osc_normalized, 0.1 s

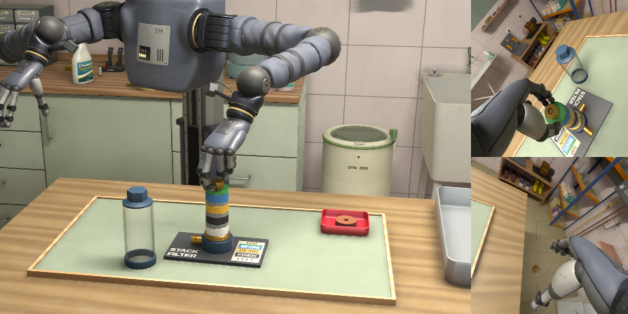R 593 7 241, 0 0 -100, 100 0 0, 96, tips 15 -12 123, 21 106 124, 4 106 125, -13 107 122, -28 104 102. L 527 539 173, -1 0 -100, -100 5 1, 39, tips 15 -20 124, 24 -74 125, 6 -74 125, -10 -41 65, -21 -39 59. Base. Camera 1605 1353 693, -77 -55 -33, -58 81 0

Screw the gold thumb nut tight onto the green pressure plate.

[0.000, 0.000, 0.000, 0.000, 0.000, 0.000, -1.00, 0.000, 0.000, 0.000, 0.000, 0.000, 0.000, 0.000, 0.000, 0.000, 0.000, 0.000, 0.000, 0.000, 0.000, 0.000, 0.001, 0.002, 0.003, 0.001, 0.000, 0.228, 0.19, 0.000, 0.000, 0.000, 0.000, 0.000, 0.000, 0.000, 0.000, 0.000, 0.000, 0.007, 0.004, 0.000, 0.000, 0.000, 0.000, 0.000, 0.000]
